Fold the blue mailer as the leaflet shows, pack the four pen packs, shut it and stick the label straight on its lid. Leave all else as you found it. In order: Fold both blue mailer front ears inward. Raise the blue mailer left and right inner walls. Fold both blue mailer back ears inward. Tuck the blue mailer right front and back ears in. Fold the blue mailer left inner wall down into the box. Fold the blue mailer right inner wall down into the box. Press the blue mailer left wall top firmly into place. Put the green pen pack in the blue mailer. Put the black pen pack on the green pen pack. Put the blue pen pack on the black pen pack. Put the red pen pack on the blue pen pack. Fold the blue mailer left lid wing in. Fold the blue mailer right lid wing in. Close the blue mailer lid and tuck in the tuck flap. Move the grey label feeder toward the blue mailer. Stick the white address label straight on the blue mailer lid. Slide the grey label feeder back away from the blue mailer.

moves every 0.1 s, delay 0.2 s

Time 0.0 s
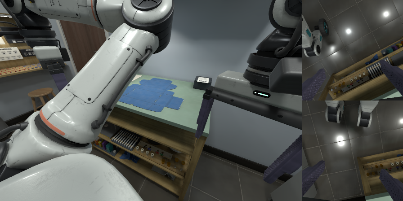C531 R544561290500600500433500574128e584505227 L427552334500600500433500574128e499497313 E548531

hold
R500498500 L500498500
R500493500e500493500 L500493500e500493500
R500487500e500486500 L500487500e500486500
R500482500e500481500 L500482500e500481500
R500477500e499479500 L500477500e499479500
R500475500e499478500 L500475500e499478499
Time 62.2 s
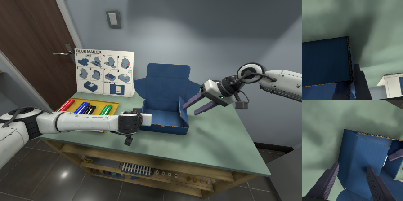C542 R544604342455587521412454504063e616537266 L488621352510569572401500514009e406570299 E510542

R492524504510503484500
R502524504516505481500e488483509
R508521503520506482500e490484507
R511518503522506483470
R513516503522508484500
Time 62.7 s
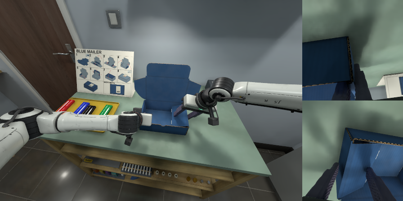C542 R541617343488587548401484504064e608531273 L488621352510569572401500514009e407570299 E510542

R513515504522509485460
R509509505517507489460
R505503503508504495470
hold
hold
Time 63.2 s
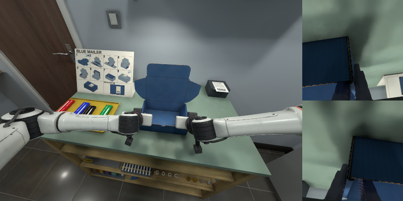C542 R545621344509569571401499513013e603539278 L488621352510569572401500513009e407570299 E510542

hold
hold
R500504502499500500497 L499507501498500500514
hold
hold
hold
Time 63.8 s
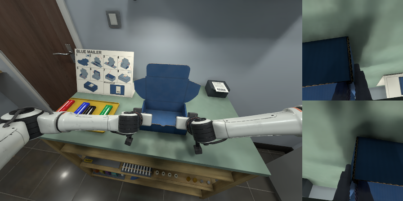C542 R545621344510569571401500513009e602539278 L488621352510569572401500513009e407570299 E510542

hold
hold
L499496498
L498473486
L497449475
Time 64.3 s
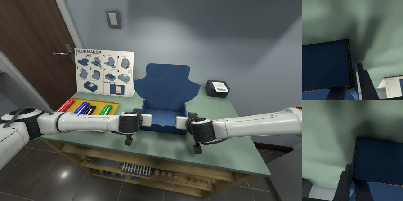C542 R545621344510569571401500513009e602539278 L488622351510570571401500513023e406570299 E510542

L500443476
L508451484498500501477
L526471495491501500500
L544489503483502499500
L552497505479503498500e549495516
